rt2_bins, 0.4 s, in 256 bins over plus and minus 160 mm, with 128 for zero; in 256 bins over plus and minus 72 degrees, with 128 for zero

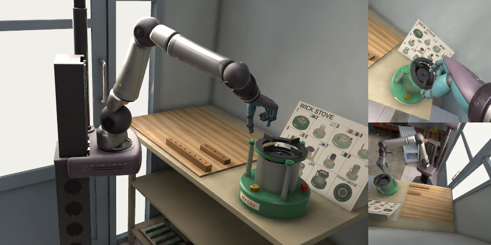R 511 -259 299, 13 5 -99, 92 36 14, 38, tips 15 10 124, 15 84 126, 6 44 74, -10 40 64, -22 39 57. Base. Camera -28 -1377 776, 23 90 -37, 97 -22 6

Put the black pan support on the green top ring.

0 124 130 132 128 128 128 154 128 128 128 128 128 128 128 128 128 128 128 129 129 128 130 128 128 128
